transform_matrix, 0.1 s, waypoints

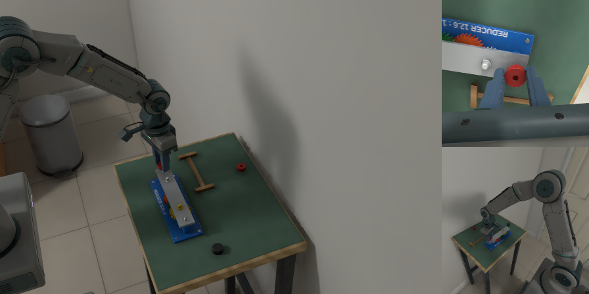R 531 48 80, 1 0 -100, -27 96 0, 26. Base. Camera 333 -948 1014, 26 70 -66, 93 -37 -2
matrix: -0.963 -0.270 0.008 0.531 -0.270 0.963 0.003 0.048 -0.008 0.001 -1.000 0.080; gripper: 0.026
base: 0.000 0.000 0.000

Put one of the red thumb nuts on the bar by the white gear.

matrix: -0.963 -0.270 0.001 0.530 -0.270 0.963 -0.001 0.048 -0.001 -0.002 -1.000 0.075; gripper: 0.000
base: 0.001 0.000 0.000
